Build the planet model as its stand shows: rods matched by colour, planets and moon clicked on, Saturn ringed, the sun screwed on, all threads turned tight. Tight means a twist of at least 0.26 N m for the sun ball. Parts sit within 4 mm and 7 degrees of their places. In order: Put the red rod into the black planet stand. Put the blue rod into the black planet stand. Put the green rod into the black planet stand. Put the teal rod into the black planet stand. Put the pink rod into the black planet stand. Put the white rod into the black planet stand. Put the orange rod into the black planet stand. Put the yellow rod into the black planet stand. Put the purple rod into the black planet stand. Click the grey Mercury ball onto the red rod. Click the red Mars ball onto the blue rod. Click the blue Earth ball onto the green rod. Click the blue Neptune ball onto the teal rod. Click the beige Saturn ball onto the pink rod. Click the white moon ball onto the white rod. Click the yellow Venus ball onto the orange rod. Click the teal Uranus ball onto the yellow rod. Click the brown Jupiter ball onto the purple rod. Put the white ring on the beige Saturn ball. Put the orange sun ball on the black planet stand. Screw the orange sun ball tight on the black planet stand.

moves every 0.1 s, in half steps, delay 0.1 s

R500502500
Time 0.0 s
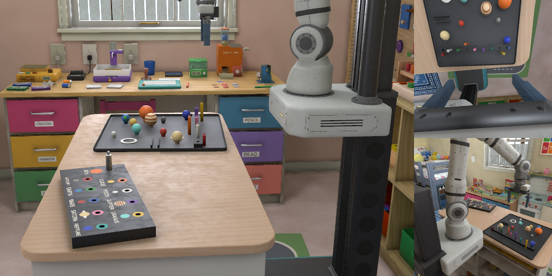C517 R500558719500600500492500600110e570452682

B497500496
B489500485
B478501469
R507500502 B467501452
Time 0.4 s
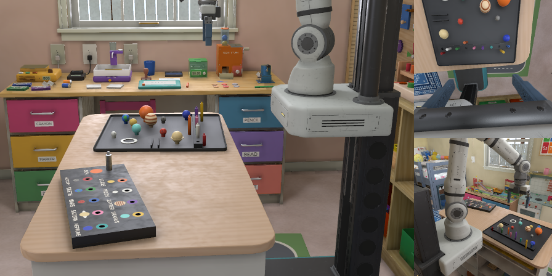C517 R505558722500600500494500600110e574452683

B459501439
B454501426
B451501418
R477504498 B454497421
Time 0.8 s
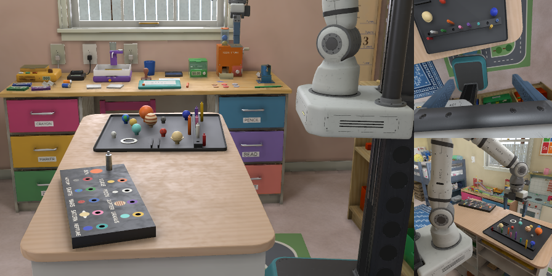C517 R538556733498600501509500600110e593453687

B459501422
B465506443
B473504455
R494502502 B484502469
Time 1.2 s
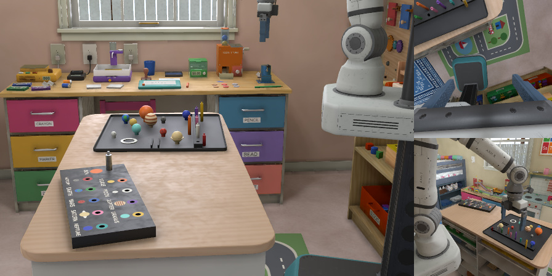C517 R559557745499600501524500597110e607453692

hold
R495502495
R496500493
hold
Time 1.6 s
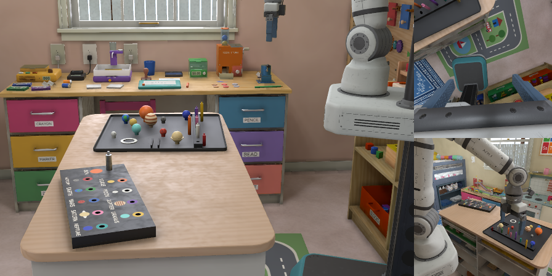C517 R561558748500600500526500596110e609453693

hold
hold
hold
hold
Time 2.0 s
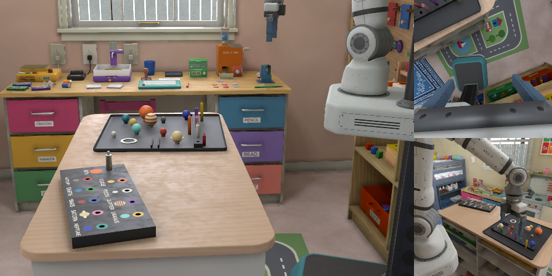C517 R561558748500600500526500596110e609453693

hold
hold
R496504501 B500500500
B500500505
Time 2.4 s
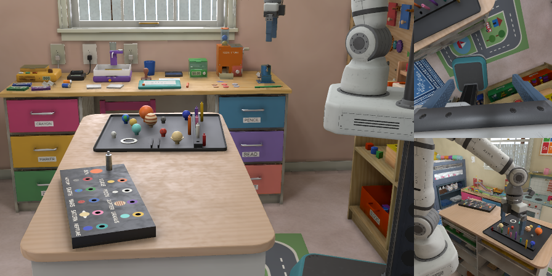C517 R560558748500600500526500596110e609453693

B499500516
B498500532
R498500501 B498500550
R496502499 B499500566
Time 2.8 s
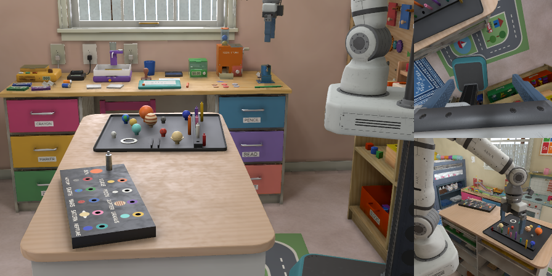C517 R557558744500600500522500598110e608453691

B499500578
R496502501 B500499589
R496502501 B500500600
B500499607
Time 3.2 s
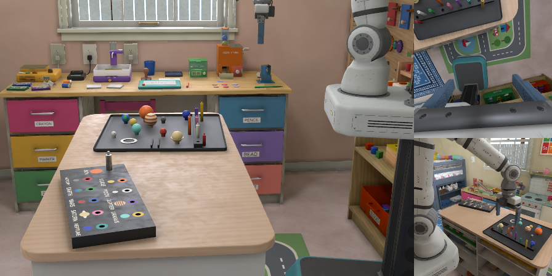C517 R546559729500600500505500600110e605453685

R496502499 B499498610
B499498611
R498502501500498500500 B501500609
B499497603
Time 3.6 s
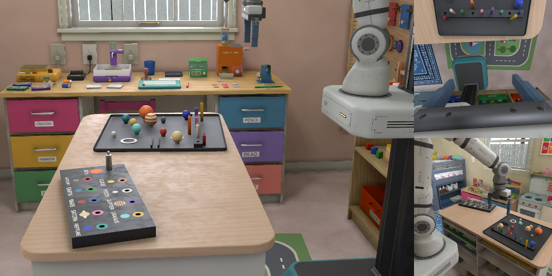C517 R534559701500600500478500598110e603453677

R499502504500500500500 B498495593
B500499580
B500499568
R493502496 B497495552
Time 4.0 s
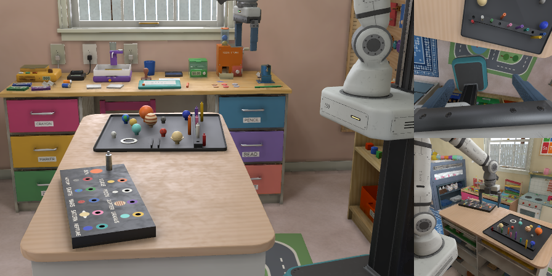C517 R531559684500600501463499593110e604453671

B499497537
R496502501 B501498520
B507497504
R497502505 B516496489
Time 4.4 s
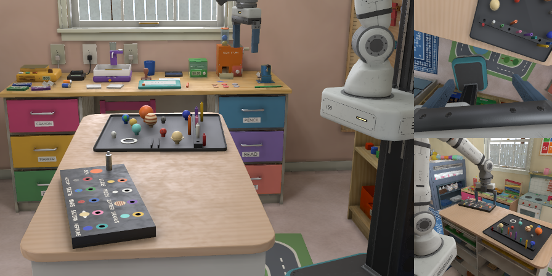C517 R530558681499600500459500591110e603453669

B526496472
R493504498 B535496461
R496504501500502500500 B544497452
R496504509 B552497446
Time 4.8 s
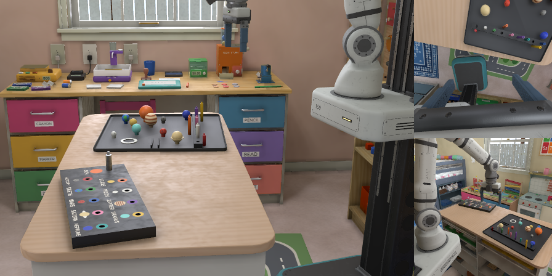C517 R522557686499600501468499595110e591453669

B554499442
B549502439
B543501432
B535500433
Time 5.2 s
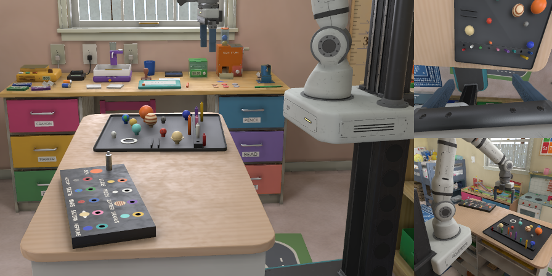C517 R497561697501600500481501598110e571453667

B524498445
B516492482
hold
R496504501
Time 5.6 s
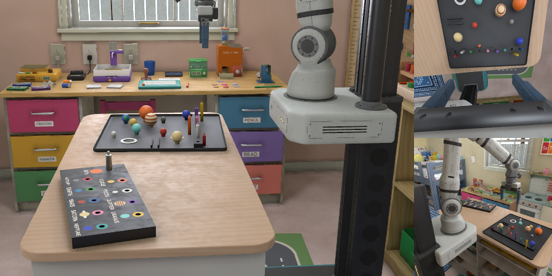C517 R497559704500600500492500600110e568452666

hold
hold
hold
R498504499
